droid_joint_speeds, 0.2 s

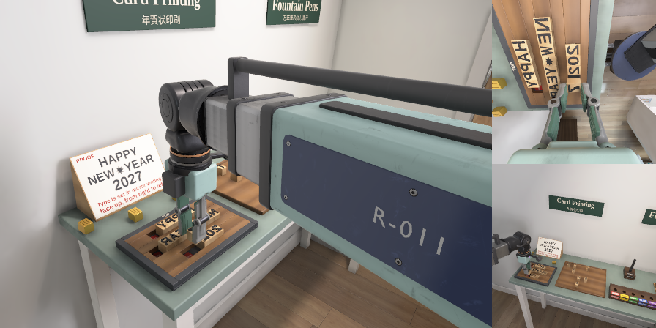R joints 61 85 45 45 0 -85 74, 317 -479 61, 0 0 -100, -71 70 0, 23. Torso joints 665. Base. Camera 294 6 434, -12 -89 -44, -99 11 5

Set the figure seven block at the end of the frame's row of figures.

[0.00, -0.06, 0.002, 0.002, 0.00, 0.06, 0.00, 1.00, 0.000, 0.000, 0.000, 0.00]
